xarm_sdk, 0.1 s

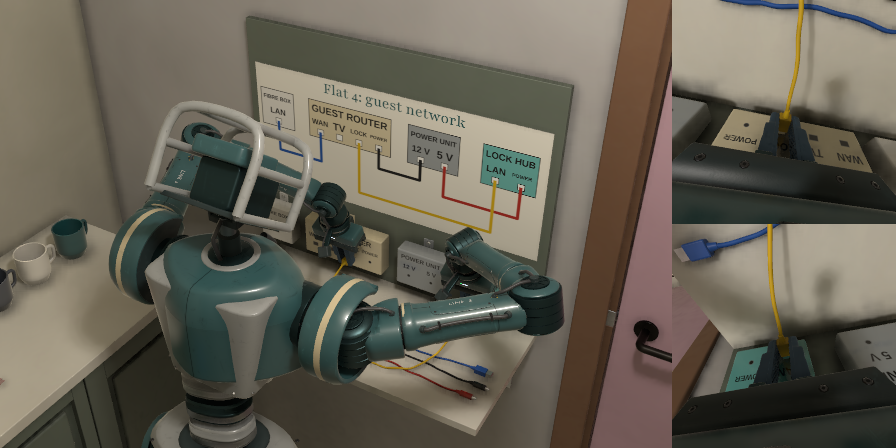R 491 -268 83, 34 0 -94, -2 100 -1, 15. L 493 55 83, 31 0 -95, 1 100 0, 15. Base. Camera -884 -794 1284, 70 44 -56, 52 -85 -2
right.set_servo_cartesian([491.1, -267.6, 82.6, -179.3, 19.7, -178.7])
right.set_gripper_position(115)
left.set_servo_cartesian([493.0, 54.8, 83.0, 180.0, 18.2, 179.6])
left.set_gripper_position(114)
base.move(0.0, 0.0, 0.0)

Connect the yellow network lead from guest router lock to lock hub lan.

right.set_servo_cartesian([499.3, -267.9, 82.6, -179.4, 20.2, -178.7])
right.set_gripper_position(1)
left.set_servo_cartesian([501.2, 54.4, 83.0, 180.0, 18.5, 179.7])
left.set_gripper_position(1)
base.move(0.1, -0.1, 0.0)
